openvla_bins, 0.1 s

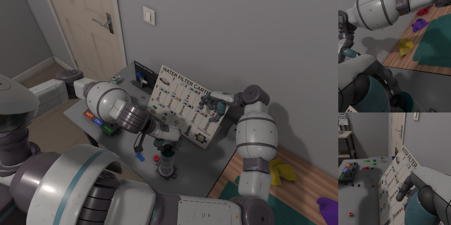R 179 6 1023, -46 68 57, -45 -73 51, 39, tips 22 17 145, 22 98 146, 9 54 93. L -3 145 890, 0 58 82, -98 17 -12, 25, tips 22 -32 154, 34 -79 154, 9 -77 155. Base. Camera 1063, 4 -59 -81

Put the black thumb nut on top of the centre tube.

128 128 128 128 128 128 84 128 128 128 128 128 128 128 128 128 127 129 127 128 134 137 22 128 125 127 128 130 128 129 130 127 128 128 128
